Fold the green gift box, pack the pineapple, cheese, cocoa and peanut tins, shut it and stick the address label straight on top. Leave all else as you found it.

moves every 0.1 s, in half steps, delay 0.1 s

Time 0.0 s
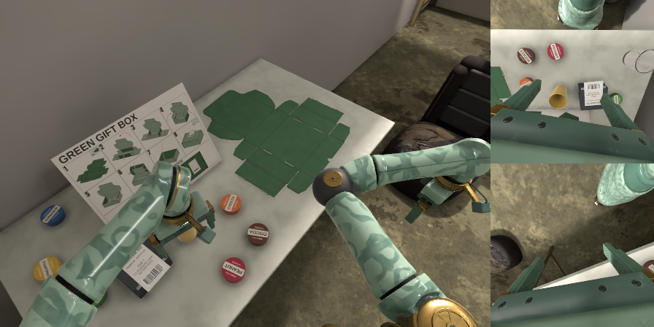C552 R617673351500600500419500441110e548637342 L466657320500600499419499442110e436604254

hold
B500499500
B501496501
B501491503
R502500502 L502500502 B501487505
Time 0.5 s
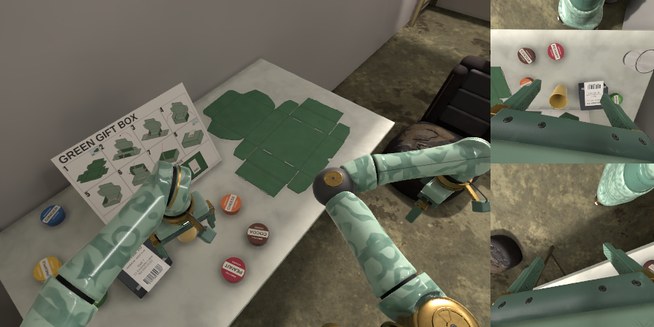C552 R618673351500600500419501441110e549637343 L467657320500600499419499441110e436604255

B502483506
B503479507
B503475508
B504471509
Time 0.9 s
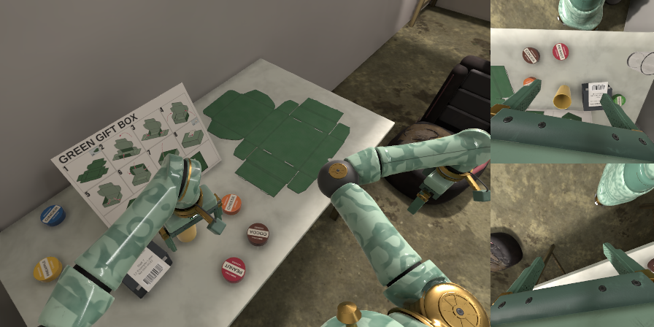C552 R621673359500600500420500439110e552637348 L471657325500600499420499440110e441604258

B505467511
B505463512
B505460513
B506457514
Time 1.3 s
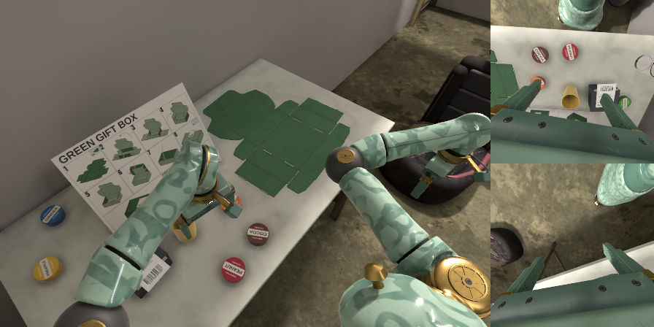C552 R628673372500600500423500437110e558637358 L479658333500600499422499437110e450604265

B506454516
B507451516
B507449517
B507447518
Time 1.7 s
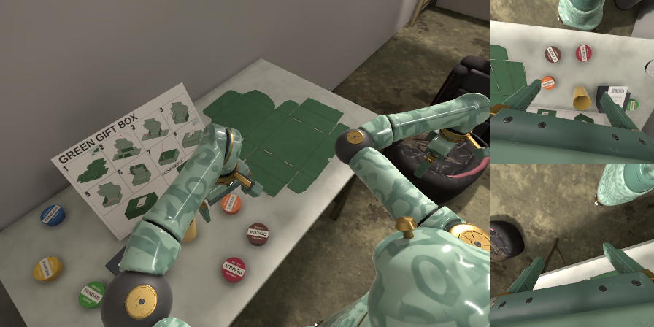C552 R636673391500600500426500433110e566637373 L488657344500600499425499434110e463604275

B507445518
B508443518
B509441519
B509441520
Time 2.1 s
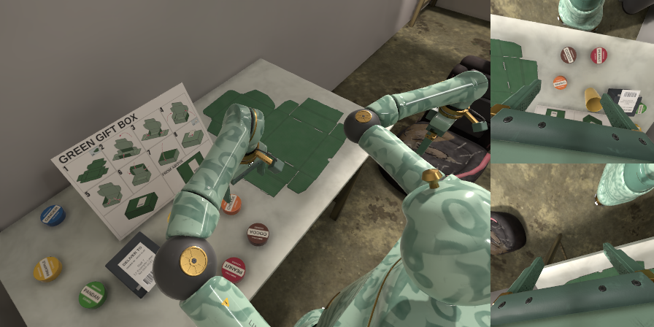C552 R644673413500600500430500429110e576637391 L499657358500600499429499430110e478604287

B508440520
B508439520
R502500498 L502498498 B508440520
B509440520
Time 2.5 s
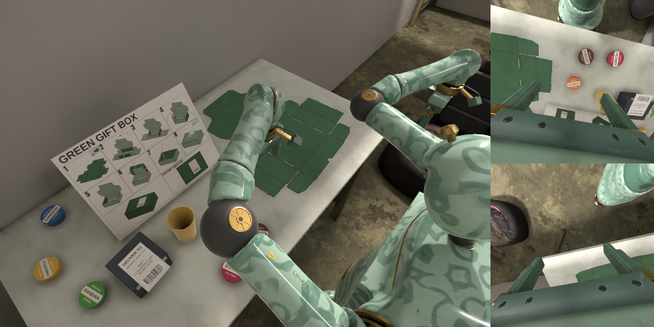C552 R650673435500600500433500425110e584637412 L509657373500600499433499426110e493604302

B509440520
B508441520
B508441519
B508443518
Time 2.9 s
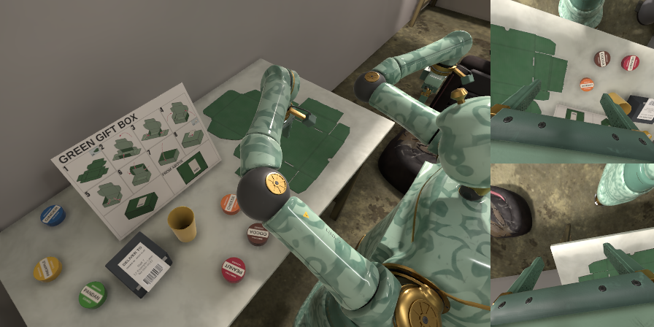C552 R657673463500600500439500421110e592637433 L520657391500600499438499421110e507604318

B508445518
B507447518
B507450517
B507452516
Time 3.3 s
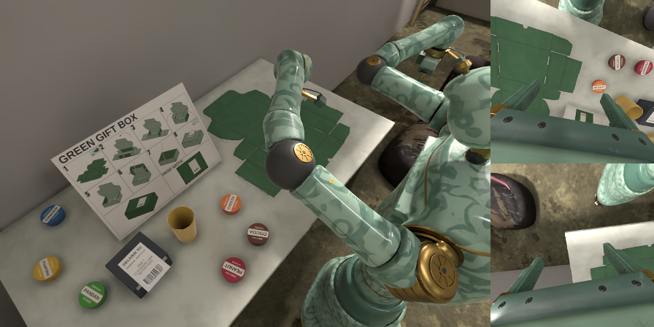C552 R661673486500600500443500418110e598637453 L528658407500600499443499418110e520604333

B506454515
B506457514
B505461513
B505464512
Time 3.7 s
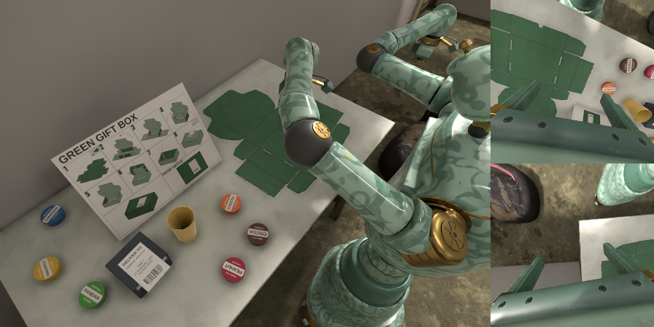C552 R663673505500600500447500415110e601637470 L534657420500600499446499416110e529604347

B504468510
B504471509
B503475508
B503479507
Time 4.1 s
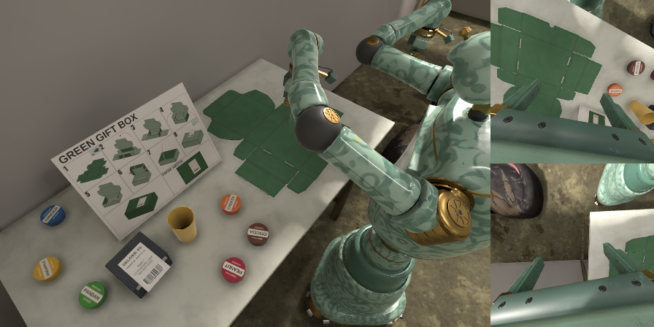C552 R664673519500600500449500414110e604637482 L538657430500600499449499414110e536604356

B502483506
B501487504
B501492503
B501496502
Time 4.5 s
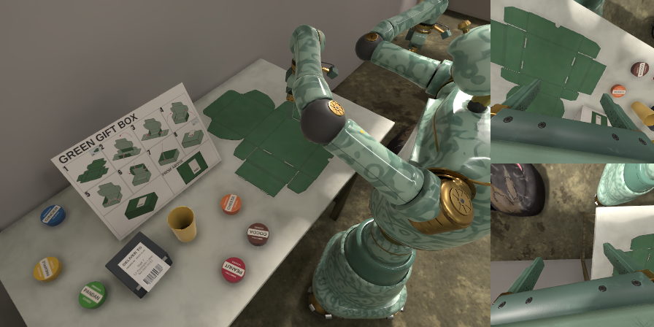C552 R665673525500600500451500413110e605637488 L540657434500600499450499413110e539604362

hold
hold
hold
hold
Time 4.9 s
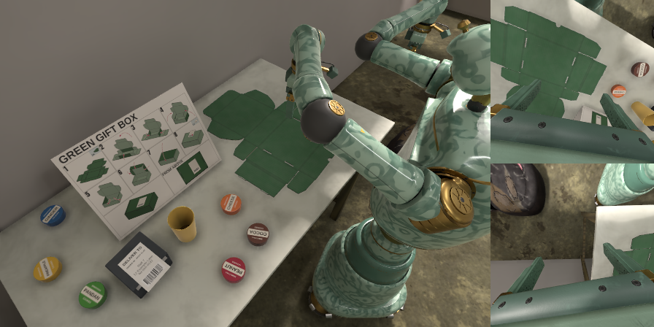C552 R664673526500600500451500413110e605637489 L540657434500600499450499413110e539604362

hold
hold
R500502498 L500502498
R500512500e498514502 L500514500e500506500
R500526500e496526504 L500528500e500516502
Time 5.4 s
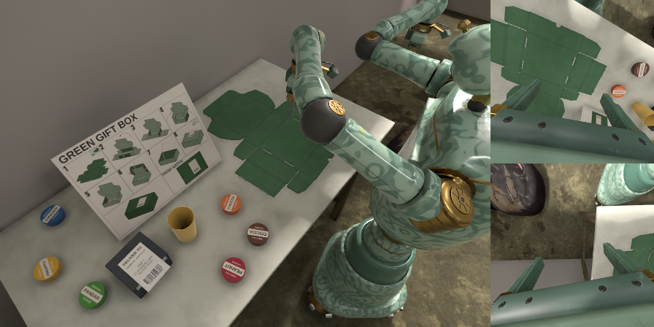C552 R664673525500600500451500413110e605637489 L540658434500600499450499413110e539604362

R500534500e495532507 L500534500e498522500
R500526500e497524506 L500524500e498518500
R502510498 Le500508500
R504500498 L504498498
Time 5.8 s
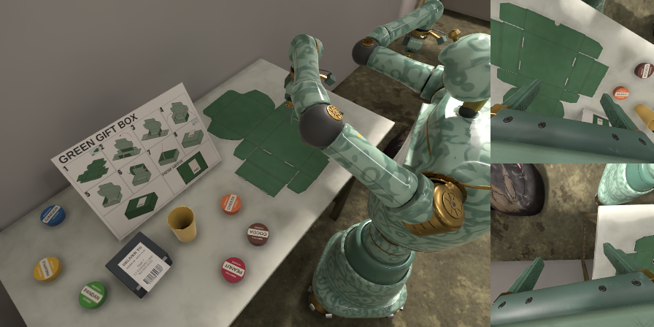C552 R664680526500600500451500413110e604643490 L540664435500600499450499413110e539608362

hold
hold
hold
R491470471 L495518507504472504500
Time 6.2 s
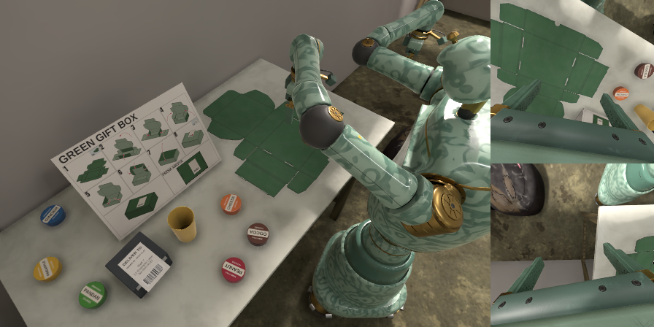C552 R665680526500600500451500413110e604643491 L540664435500600499450499413110e539608362

R481438444500502500500 L489534513507444507500
R476426432500504500500 L486542516509434507500
R476426432 L486542518511434507500
R476428434498502500500 L488542518513434507500
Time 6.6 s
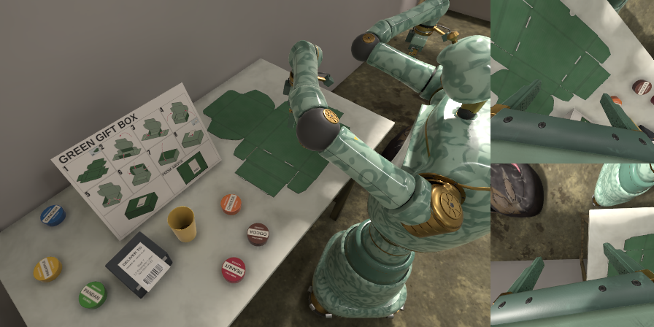C552 R661669516500600501450501414110e599633484 L538670437496600502482501402110e537612363

R476426434498504500500 L488540518515434506500
R478424432 L486540518517434506500
R478426432498502500500 L486540518517434504500
R476426432498504500500 L486542518516434502500
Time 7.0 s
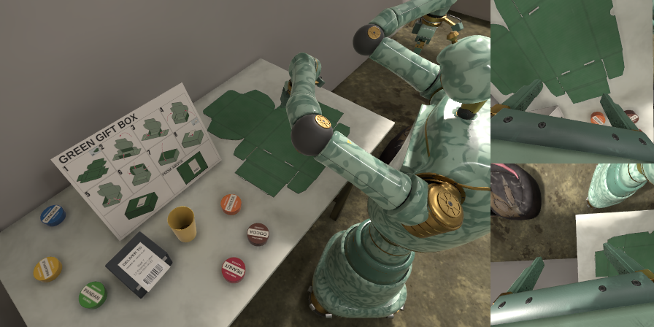C552 R657654502501600501448501415110e595619470 L535679441488599508530512405110e535617364

R476426432 L486542518518434502500
R478426432498502500500 L486540518520436502500
R478426434498504502500e503462425 L488540518522436501500
R478426434e499486454 L488540518522436499500
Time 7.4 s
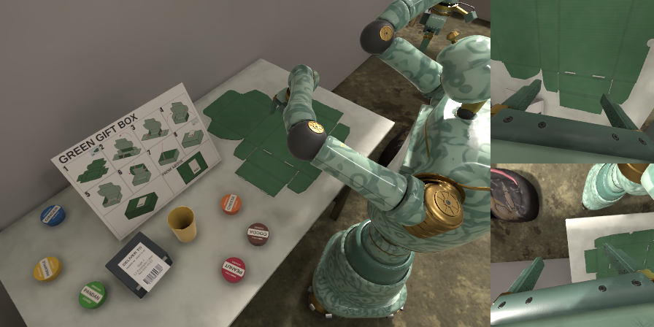C552 R652640489501600501446501416110e593608452 L532688445482598513567522429110e534624366

R479432440498502500500e496502480 L486542518524438499500
R488458465e498504496 L486542520526438499500
R497484488500502500500 L488542518526438497500
L488540518528438495500
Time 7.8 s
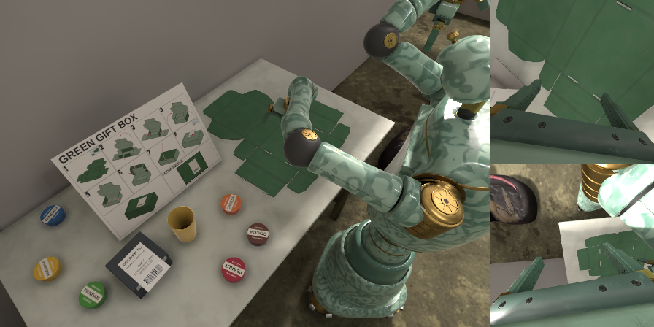C552 R648625476500600501444501417110e593607445 L529697449474595519591530472110e533632368

L488540518530438495500
L488540518530440495500
L488542516532440494500
L488542516533442492500
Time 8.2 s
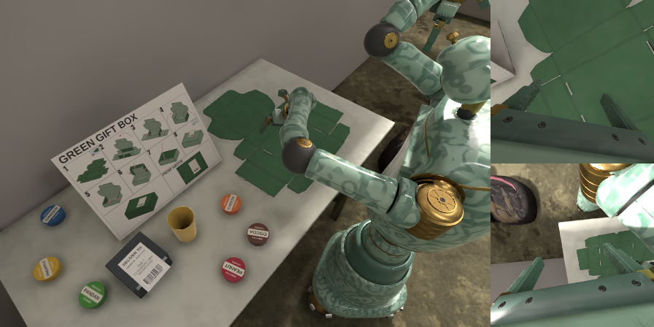C552 R648624476500600501444501417110e593606445 L526707453466591526592526528110e533642369

L490542515533442492500
L490542515535442492500e509546509
L492540515533448492500e509528509
L495524509521468493500e505510507
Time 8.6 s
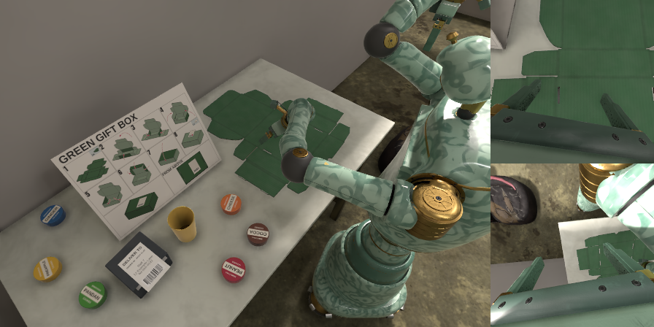C552 R648624476500600501444501417110e593606445 L524717457459586531571509570110e534652370

hold
hold
hold
hold
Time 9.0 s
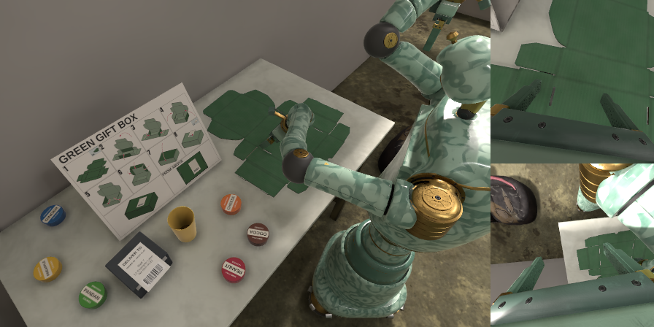C552 R648624476500600501444501417110e593606445 L523720458457584533561500580110e534654371

hold
R502500498 L500500500
R507498495498504498500
R515494492498512498500
R527492487498522496500
R538490479495530495500e509498541
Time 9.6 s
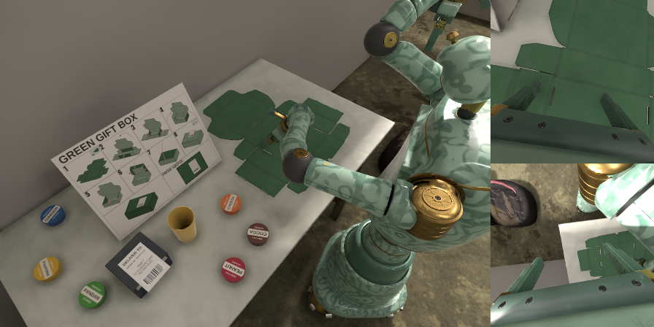C552 R649624475501600500441501420110e593606446 L523720458457584533561500579110e534654371

R543486471493538493500e512500553
R546482462493546491500e517498556
R547480450491556489500e522500566
R543478437486564487500e529502575
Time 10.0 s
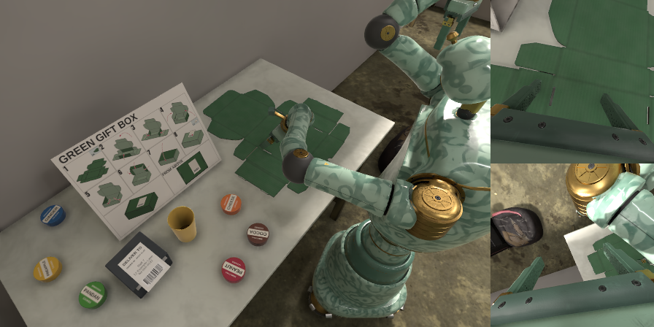C552 R657622470505600496424501436110e596605457 L523720458457584533561500579110e534654371

R534476428484570488500e536504580
R519472421484578486500e544506585
R498472416482586486500e551512591
R474474416480590486500e561516590
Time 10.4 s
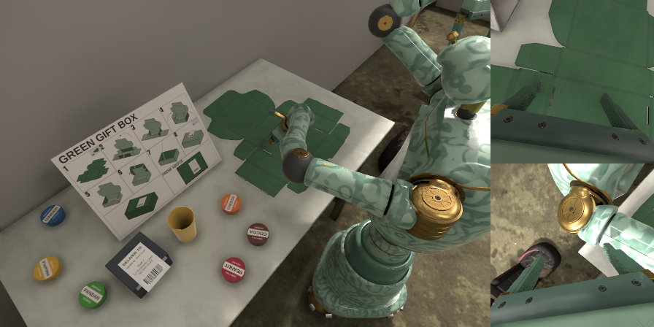C552 R665616454508598482401506488110e604606474 L523720458457584533561500579110e534654371

R449474423478596486500e571522590
R424476436478602486500e581526589
R403482459478606486500e588530584
R386490487479608488500e598534577
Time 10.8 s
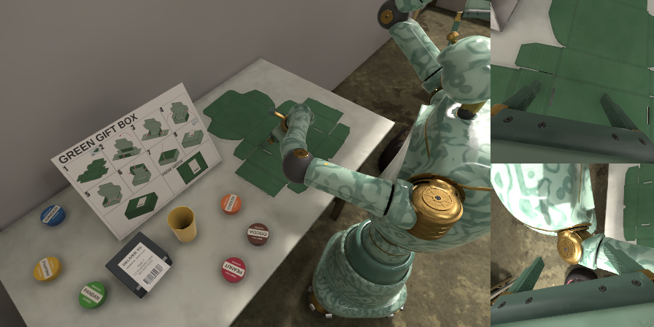C552 R655611437499594466418519554110e618610492 L523720458457584533561500579110e534654371

R373500519481608488500e601540569
R371512553482608486500e605542558
R379528585486608485500e610542548
R396544613488606485500e615544537
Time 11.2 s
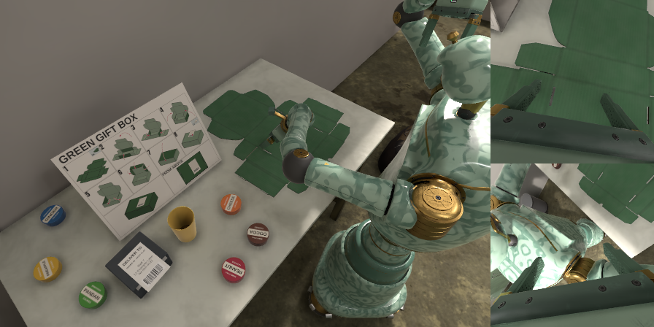C552 R628611441479590462484535592110e639618507 L523720458457584533561500579110e534654371

R417558636492604485500e618544527
R443572652494600483500e613544515
R474584654496592482500e611546505
R501592651498586480500e606538494
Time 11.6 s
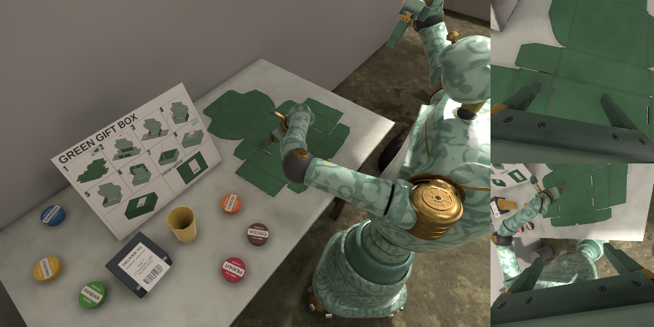C552 R609623469467592477556539573110e663628513 L523720458457584533561500579110e534654371

R526594640499580478500e597534487
R545596628501572478500
R557594612501564478500
R567588593502556480500
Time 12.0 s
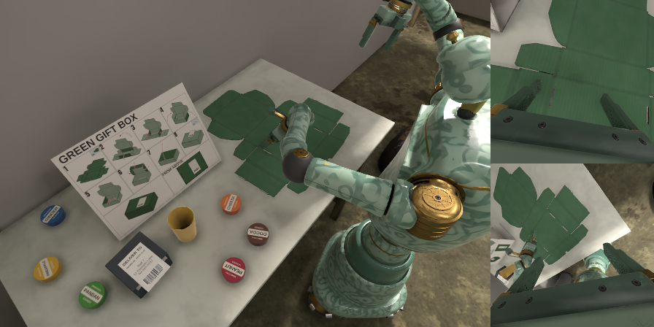C552 R613644500474596493593527526110e684636511 L523720458457584533561500579110e534654371

R569578575502548482500
R565568557502540482500
R555554540500530484500
R546542529501524488500e528514485
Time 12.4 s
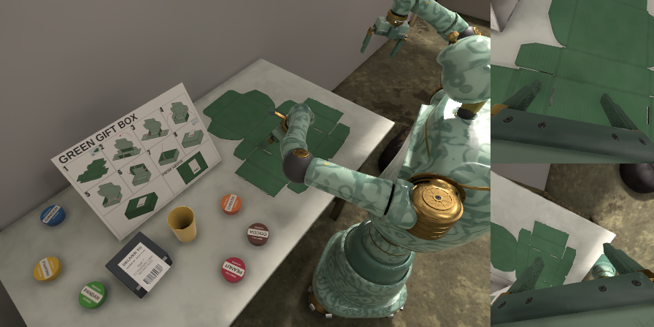C552 R627662517487599500599513491110e698641506 L523720458457584533561500579110e534654371

R532526516501516492500e519514490 Le500502500
R517512508
hold
hold
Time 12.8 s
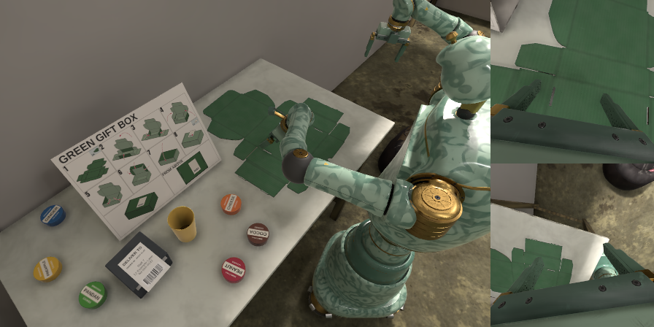C552 R634668521493600501597507478110e702643504 L523720458457584533561500579110e534654371

hold
hold
hold
hold
R500498498
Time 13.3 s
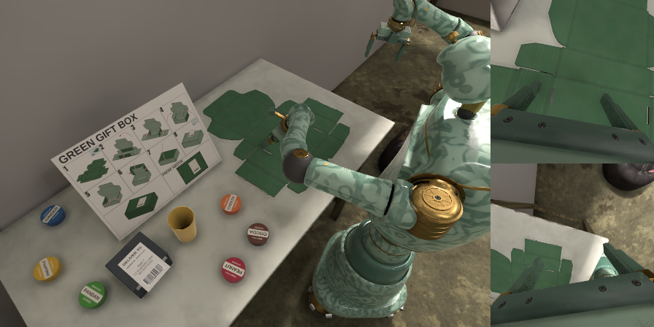C552 R634668521493600501597507479110e702643504 L523720458457584533561500579110e534654371

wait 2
R462524498500486500480
R423548499500470498500
R405556501500462498500
R403558499500462500500
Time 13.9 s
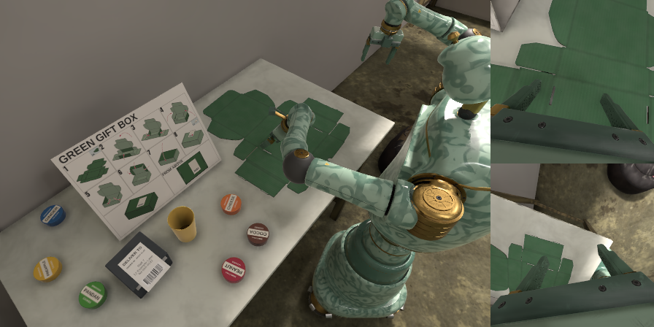C552 R627673521494600501599506489090e697643507 L523720458457584533561500579110e534654371

R405558499498462500500
R407556501498462500500
R405556501500462502500
R403558501500462502500
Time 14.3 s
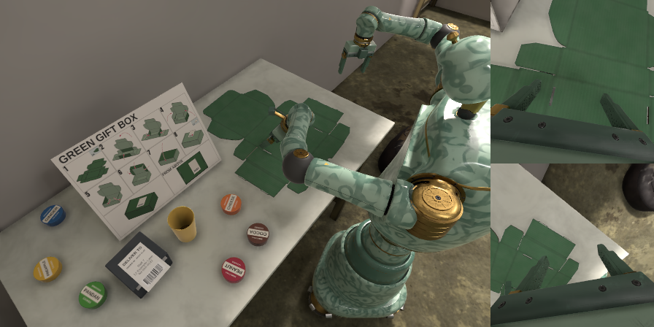C552 R608684521496600498599505514090e680642513 L523720458457584533561500579110e534654371

R405556499500462502500e411508510
R405556499500462502500
R405554501500464504500
R405558499500462504500
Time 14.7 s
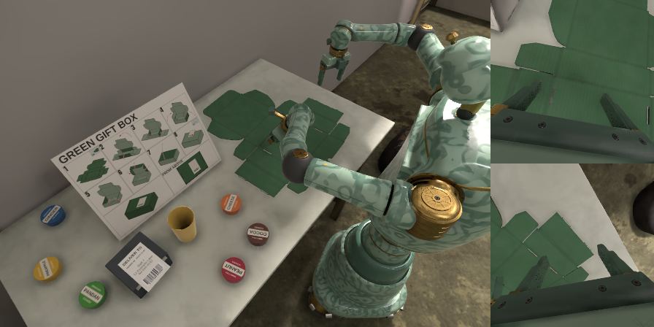C552 R585698521496600496589505544090e660644515 L523720458457584533561500579110e534654371

R407558499502462504500
R407556499502462504500
R405558495500462504500
R411554494500464504500
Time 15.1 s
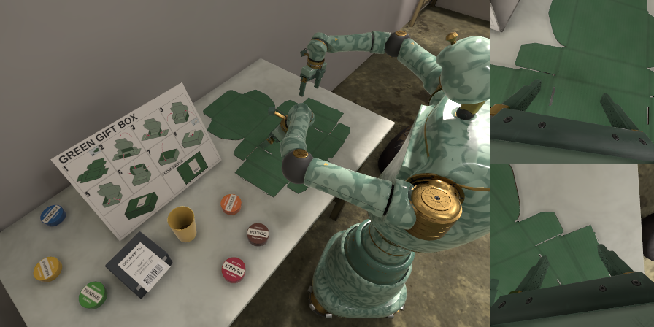C552 R565711521496600495573506568090e638649512 L523720458457584533561500579110e534654371

R443532497502478504500
R482510498
hold
hold
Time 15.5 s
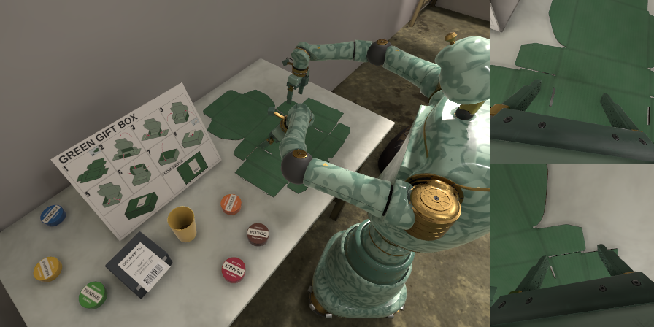C552 R552718520496600495561507579090e625653506 L523720458457584533561500579110e534654371

R500500500500500500500
hold
R497516494 L500516498e504500504
R490548487 L499546494e507510505
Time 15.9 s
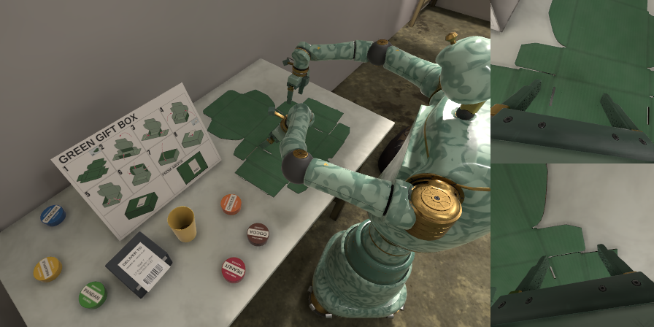C552 R552718520496600495561507579090e625653506 L523720458457584533561500579110e534654371

R488556487 L497556494e507522505
R493538493 L498542496
R498516498 L500522498
R502510500 L502524498
